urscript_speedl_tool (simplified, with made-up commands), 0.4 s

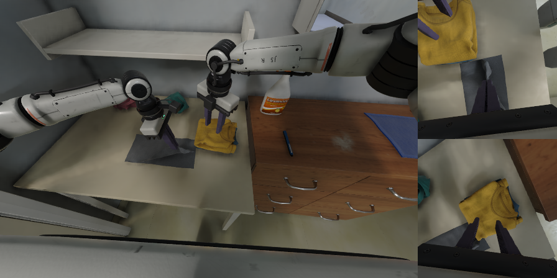R 18 394 379, -5 99 10, 75 10 -65, 45. L -137 446 321, 17 98 -1, -11 1 -99, 2. Base. Head 3 52. Camera 1311, 0 78 62, 100 0 0

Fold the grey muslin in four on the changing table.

right: speedl(in_tool([0.000, 0.000, 0.000, 0.00, 0.00, 0.00]), a=5)
right: rq_move(166)
left: speedl(in_tool([-0.004, 0.013, -0.030, 0.00, 0.14, -0.01]), a=5)
left: rq_move(244)
set_base([0.000, 0.000, 0.000])
set_head([0.00, 0.00])
